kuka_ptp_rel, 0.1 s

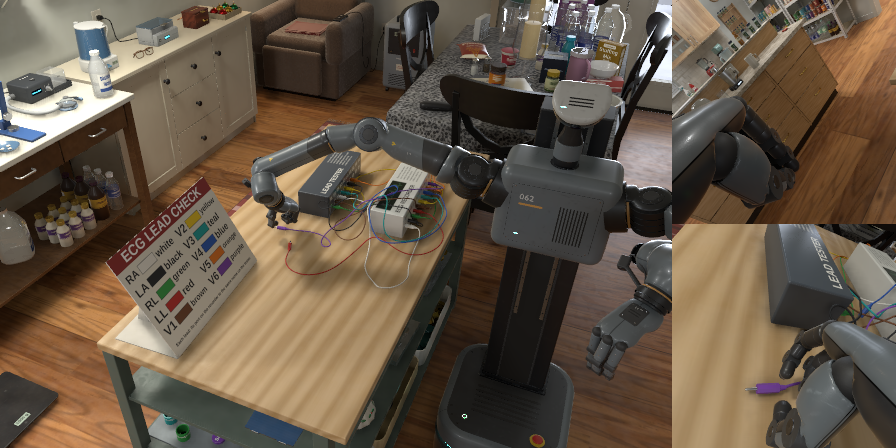R joints 55 110 -119 51 -60 82 -31, 123 -788 38, -2 -23 -97, -91 40 -8, 12, tips 17 27 107, 26 66 109, 6 44 75, -13 40 66. L joints 76 79 -55 117 82 -55 30, 612 140 293, 17 -10 -98, -83 52 -20, 0, tips 15 -42 121, 24 -52 125, 6 -51 125, -13 -51 121. Torso joints 569. Base. Camera 1496 10 1129, -75 -33 -57, -40 92 0

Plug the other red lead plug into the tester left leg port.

R: PTP_REL {A1 0.36, A2 -0.74, A3 0.88, A4 -1.15, A5 1.73, A6 3.35, A7 5.93}
R: GRIP(11.5)
L: PTP_REL {A1 -0.05, A2 0.18, A3 0.07, A4 0.15, A5 0.06, A6 0.05, A7 0.01}
